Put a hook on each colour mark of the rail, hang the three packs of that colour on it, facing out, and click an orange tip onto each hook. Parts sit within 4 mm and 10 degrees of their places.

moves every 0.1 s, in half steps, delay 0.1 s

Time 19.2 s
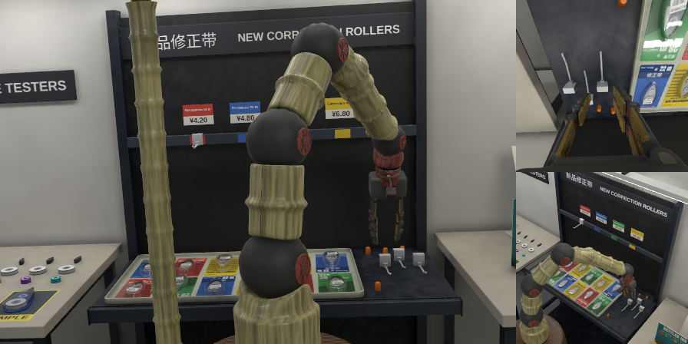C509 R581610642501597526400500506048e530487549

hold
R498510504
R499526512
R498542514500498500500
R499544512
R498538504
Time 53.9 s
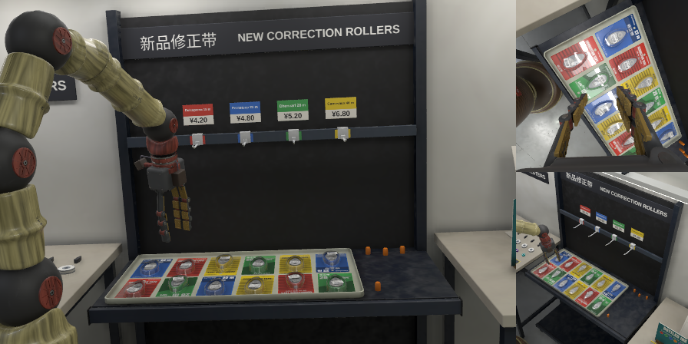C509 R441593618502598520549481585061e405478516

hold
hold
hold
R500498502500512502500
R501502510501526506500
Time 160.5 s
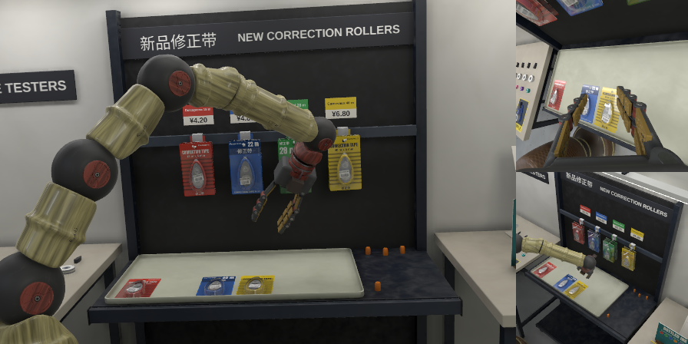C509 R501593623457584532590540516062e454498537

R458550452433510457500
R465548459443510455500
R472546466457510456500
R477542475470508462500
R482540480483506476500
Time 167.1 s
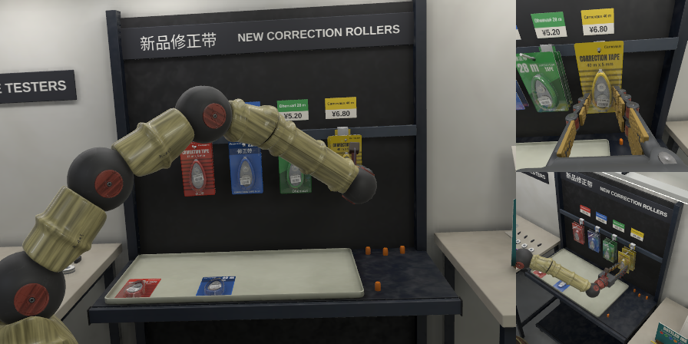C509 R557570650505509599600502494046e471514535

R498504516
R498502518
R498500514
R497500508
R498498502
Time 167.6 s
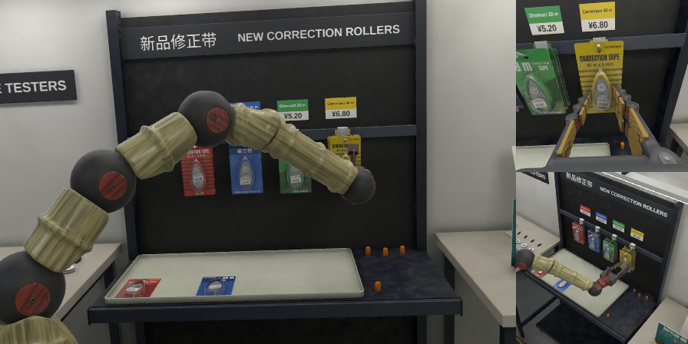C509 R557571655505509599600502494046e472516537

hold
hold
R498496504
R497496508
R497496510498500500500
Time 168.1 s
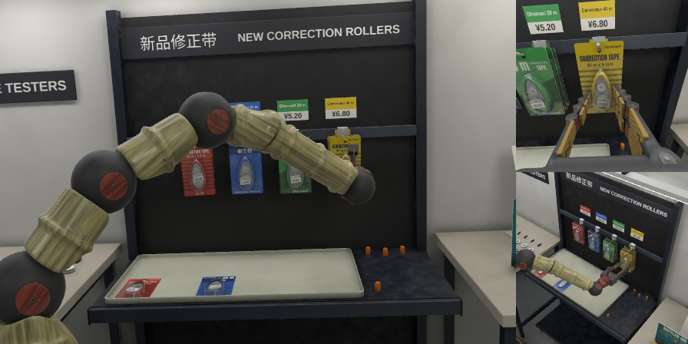C509 R557571656505509599600502494046e472517538

R497494506
R498494502
R498498498500500500516
hold
hold
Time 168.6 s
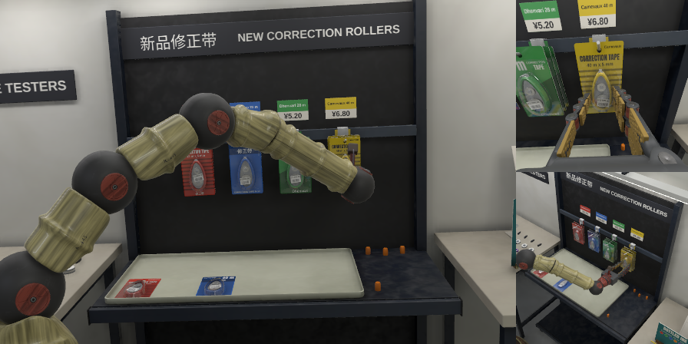C509 R557572657505510599600502494046e472517539

hold
hold
hold
hold
hold
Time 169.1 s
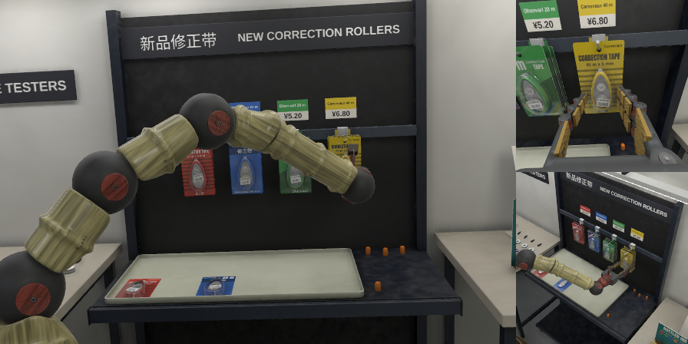C509 R557572657505510599600502494062e472518539

R497496496
R496496483
R494494467
R488498452493492505500
R476508447482482512500
R453518444469472518500
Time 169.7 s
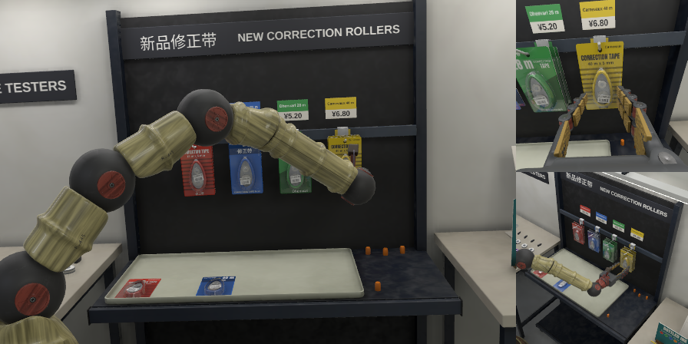C509 R556572651504511599600503496062e472515536

R425528440457466525500
R399532439444464527500
R384536441436464526500
R376540446429468521500
R373540450426472515500
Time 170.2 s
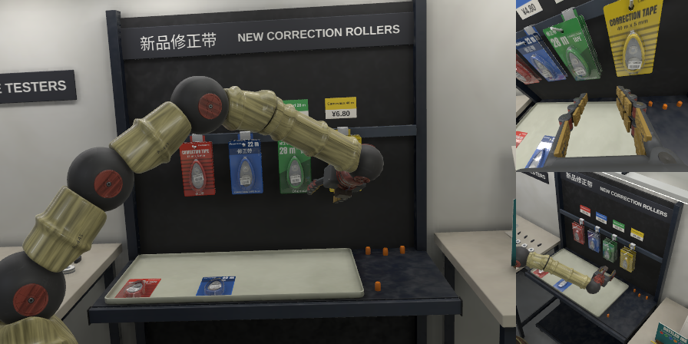C509 R537580637473545585595526517062e469508531

R369540453425478507500
R369540453426484499500
R370540456429488489500
R372540458432492483500
R374542460434496476500
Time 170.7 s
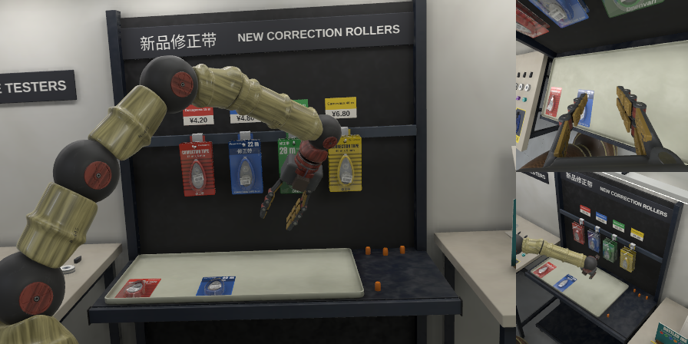C509 R505591625460584538591539510062e454498537

R376544460439498468500
R384544463450500464500
R396544465459500461500
R417544472468500466500
R438542478477500473500
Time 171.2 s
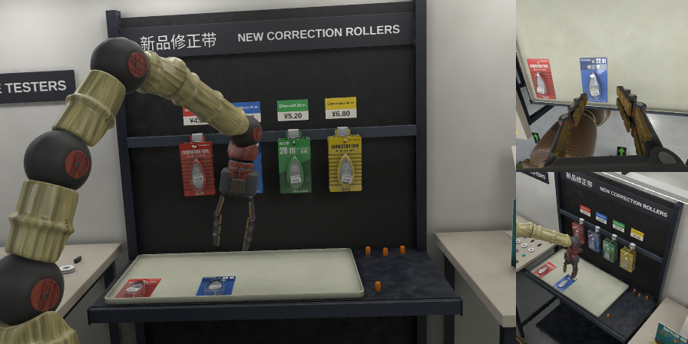C509 R475603615486599493599514496062e430489542

R462536485488500484500
R477526491
R489516495
R495510495
hold
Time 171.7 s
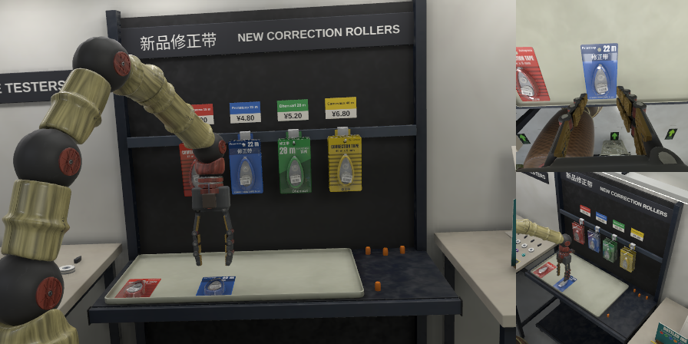C509 R465612612499598482600500495062e424488545

hold
hold
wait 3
R500498500
hold
R500496498
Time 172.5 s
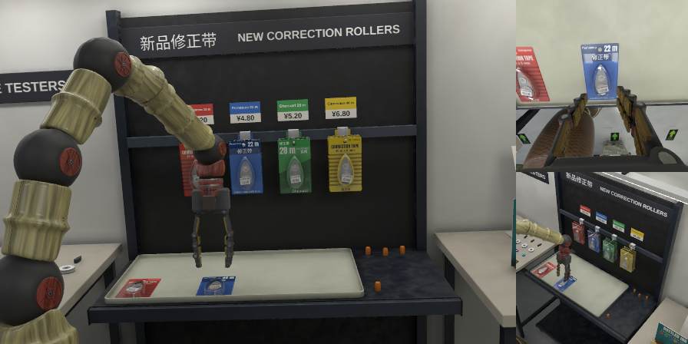C509 R465613612498598482600501496062e424489545

hold
hold
R498516498
R496534500
R496552498
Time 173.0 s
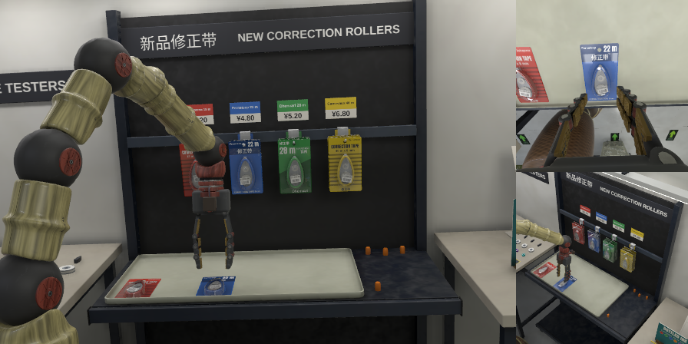C509 R465615612498598483600501496062e424489545

R496552498500502498500
R497546494
R499530496
R499516496500500500500
R498508498500500500482
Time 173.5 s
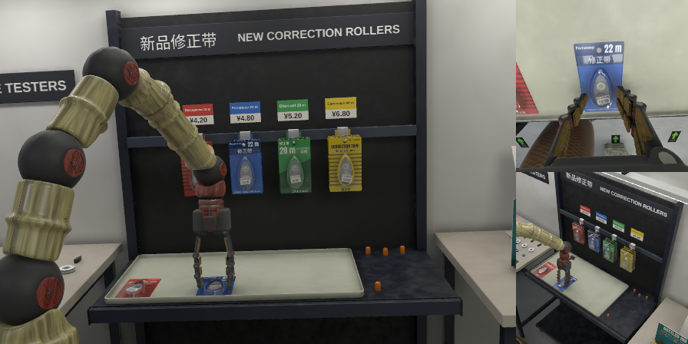C509 R465626611499598482600500495062e426493550

R498502498
hold
hold
hold
hold
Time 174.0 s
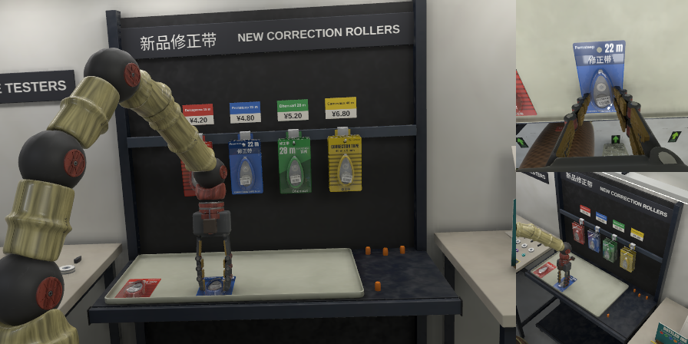C509 R465627611499598482600500495049e427494550

hold
hold
R498494498
R498482498
R498464500501498504500
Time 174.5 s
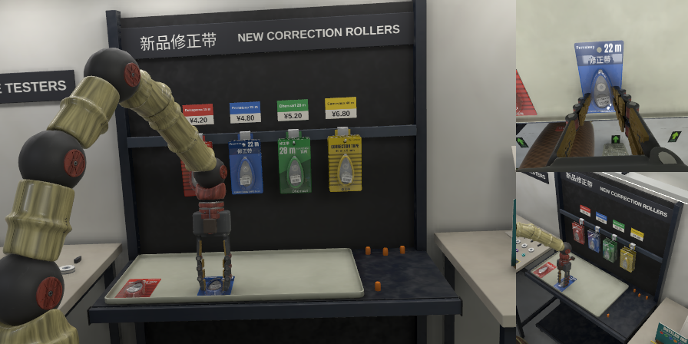C509 R465627611499598482600500495046e427494550

R500446502506496517500
R503438504514494532500
R509434511524490547500
R514432520537488557500
R519436527551490557500
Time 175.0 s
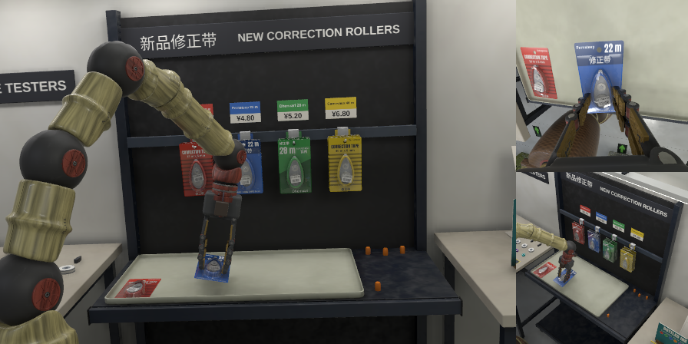C509 R466613613475597493597525502046e430491545

R522442531562494552500
R524448533569500543500
R524452533574506533500
R526454535578514522500
R526454535579520512500
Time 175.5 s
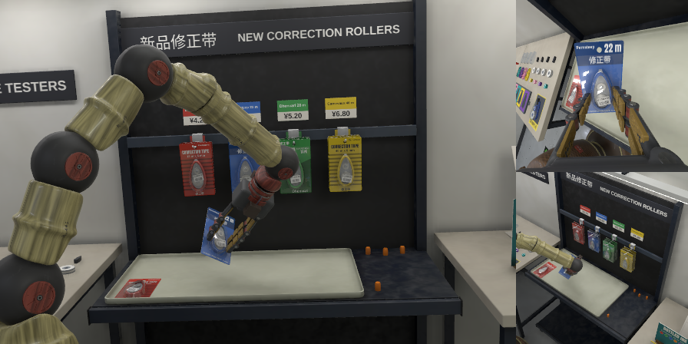C509 R472600622442570541581551528046e445493536

R528456538577528499500
R531456540572536489500
R531456540565544480500
R531458540558550475500
R529458540548552470500
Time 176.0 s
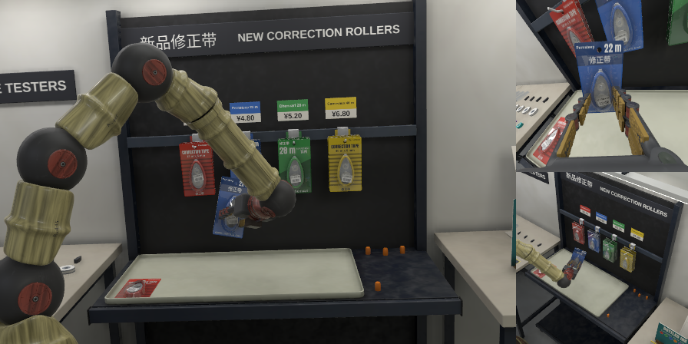C509 R480590632464531588592526529046e445493528

R527460540536550470500
R521462539525544475500
R518466536517536480500
R510470532507522489500
R505476525
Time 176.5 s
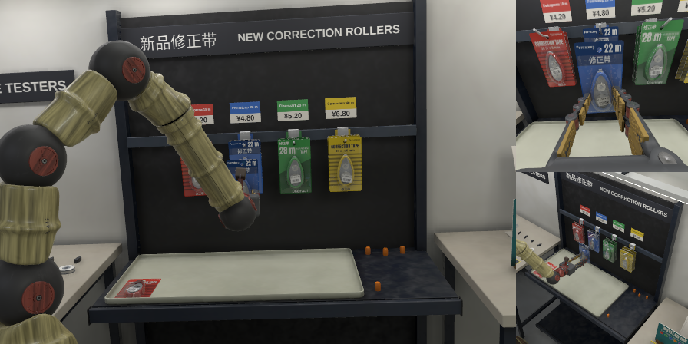C509 R486581643504511599600501496046e435492528

R502482516
R499488508
R498492504
R498494500500500498500
Re514494516
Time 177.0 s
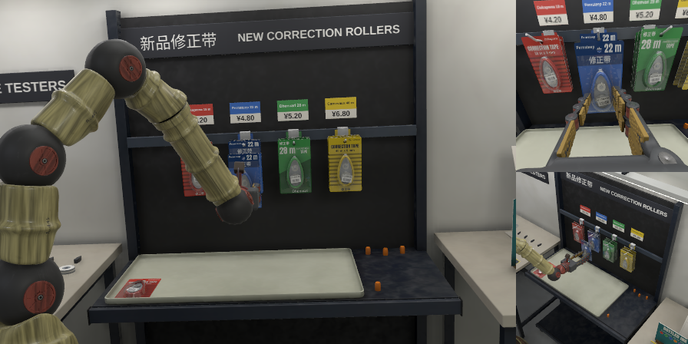C509 R487578646505511599600501494046e433491529

hold
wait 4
R496496498
hold
hold
R496496500
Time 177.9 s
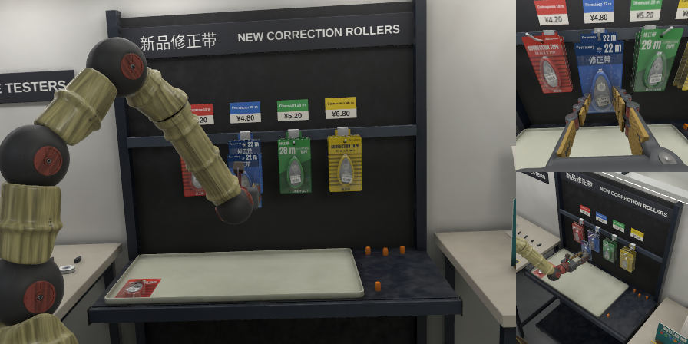C509 R486578646506511599600500494046e434490530

hold
hold
R498480498
R498462502
R497450510500500502500
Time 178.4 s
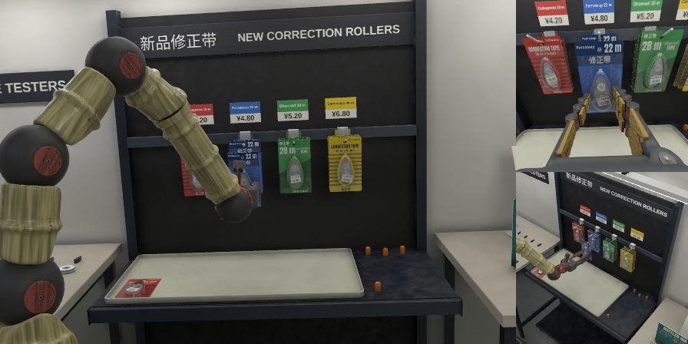C509 R486576646506510599600500494046e434490529

R496456518
R500470520
R501484520
R500494516
R498498514
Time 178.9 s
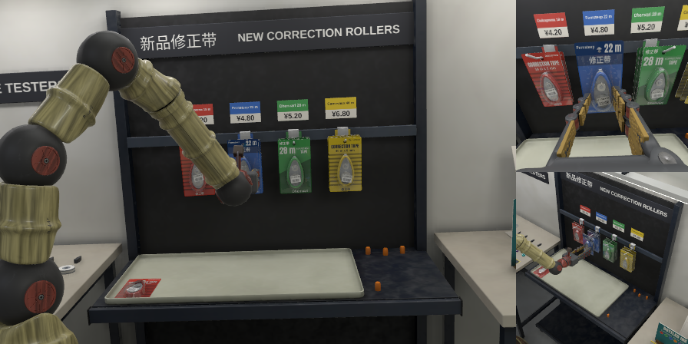C509 R486569651505511599600501495046e431487528

R499498512500500500500
R499498512
R499498512
R498500514
R498502518
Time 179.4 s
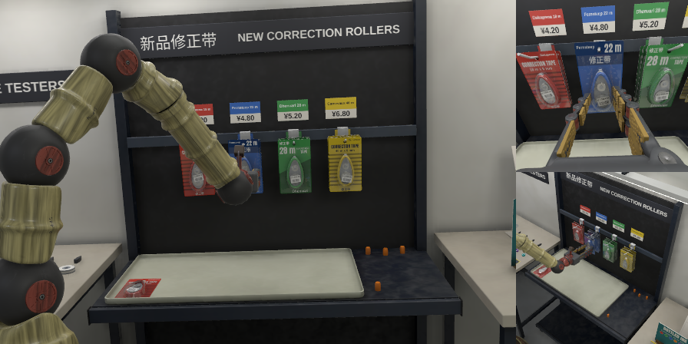C509 R487569655505511599600501495046e431488530

R498504518
R498502516
R499500510
hold
hold
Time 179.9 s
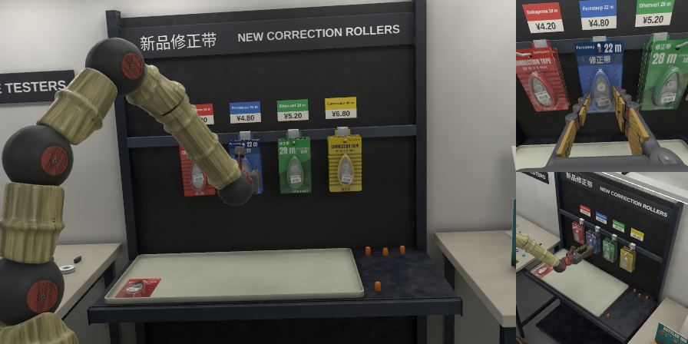C509 R487571659505511599600501495046e432490533

hold
R498498502
R497498508502500500500
R497498508
R500496504
R498496500
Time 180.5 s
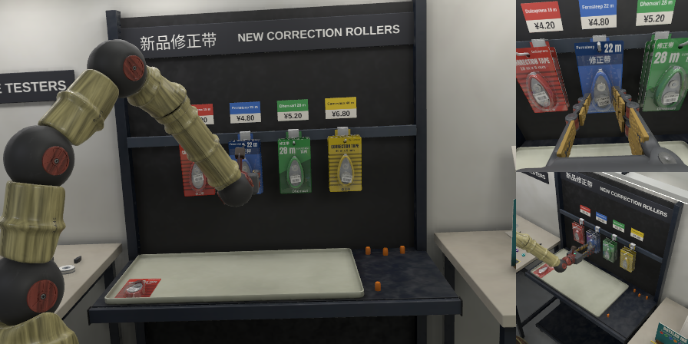C509 R487571661505510599600501495046e433491535

R498498498500502500515
hold
R498498500
hold
hold
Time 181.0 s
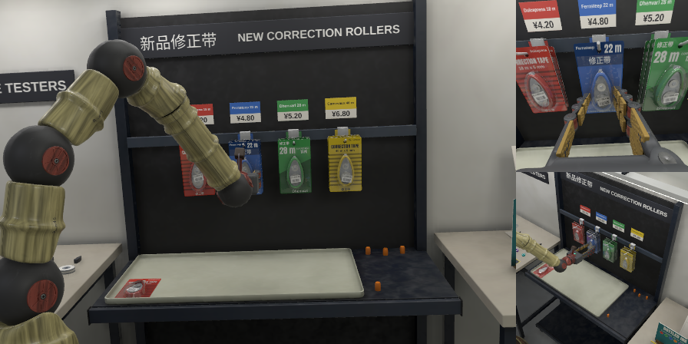C509 R487572661506510599600501494053e433491535

hold
R497496494
R497494479
R495494463500498500500
R488500452493488507500
